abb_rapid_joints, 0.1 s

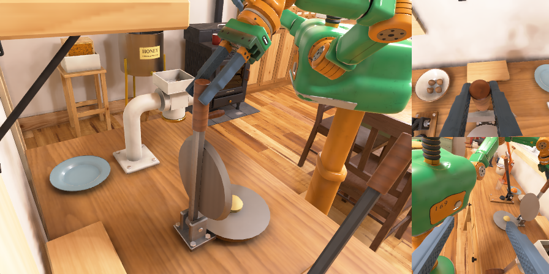R joints 107 45 -73 71 -18 105 -72, 287 -79 423, -47 77 -42, 81 57 15, 80. L joints 24 130 -18 98 -85 61 48, 351 507 361, 51 51 -70, 71 -70 1, 28. Torso joints 901. Camera 277 944 545, 11 -85 -52, -98 -17 7
T_ROB_R: MoveAbsJ [106.8,44.9,-72.9,71.3,-17.9,104.5,-71.7], vmax, fine, tool0;
T_ROB_R: g_MoveTo 80.0;
T_ROB_L: MoveAbsJ [23.7,129.8,-17.8,98.3,-85.0,60.7,48.4], vmax, fine, tool0;
T_ROB_L: g_MoveTo 28.0;
Set_torso [901.3];

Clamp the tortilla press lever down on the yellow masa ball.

T_ROB_R: MoveAbsJ [106.8,44.9,-72.9,71.5,-18.0,104.2,-71.7], vmax, fine, tool0;
T_ROB_L: MoveAbsJ [31.3,133.3,-18.5,104.9,-76.5,70.2,47.6], vmax, fine, tool0;
T_ROB_L: g_MoveTo 24.1;
